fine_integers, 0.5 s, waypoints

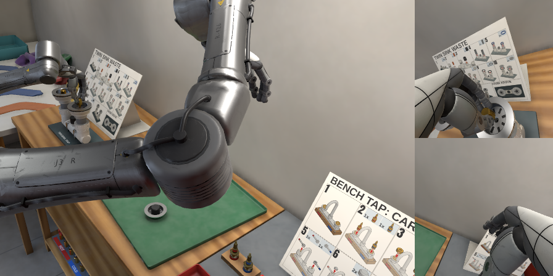R 668 -140 489, 0 0 -100, 100 0 0, 104, tips 9 -10 133, 25 112 135, 7 113 135, -11 113 131. L 438 588 212, 0 0 -100, -70 -72 0, 11, tips 16 -37 134, 26 -64 135, 7 -65 135, -12 -46 60. Base. Camera 239 -785 843, 42 75 -51, 88 -46 5
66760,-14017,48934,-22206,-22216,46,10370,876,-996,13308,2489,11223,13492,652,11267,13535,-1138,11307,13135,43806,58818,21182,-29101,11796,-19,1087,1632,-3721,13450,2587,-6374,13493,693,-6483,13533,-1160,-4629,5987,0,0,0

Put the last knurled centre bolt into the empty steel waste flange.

66755,-14075,48934,-22211,-22214,34,10370,877,-993,13308,2491,11222,13493,654,11266,13535,-1140,11305,13136,43754,58801,19926,-29122,11780,-38,0,1432,-5022,13049,2475,-5843,13315,631,-5777,13274,-1112,-4613,6027,-9,10,4
